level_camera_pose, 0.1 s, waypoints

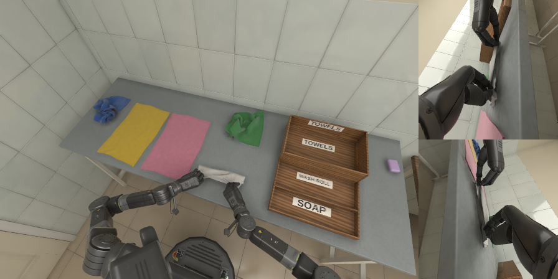R 48 979 326, 23 69 68, -67 -39 63, 0, tips 13 50 120, 18 55 126, 3 56 126, -13 48 122, -28 50 109. L -126 979 392, 28 70 66, -92 39 -3, 0, tips 15 -47 121, 21 -57 126, 4 -52 124, -13 -49 122, -28 -51 109. Base. Camera 1010, -6 84 54, 100 7 0
R512745332523569568433461563000t500500500i500500500m500500500r500500500l500500500 L468745348528570566408539497000t500500500i500500500m500500500r500500500l500500500 B500500500

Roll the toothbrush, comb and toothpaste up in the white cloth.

R512747331523570568433461563000t506520489i501482492m501490495 L468747347527570566408539496000t504479487i499519492m501507496r500499500 B500501500
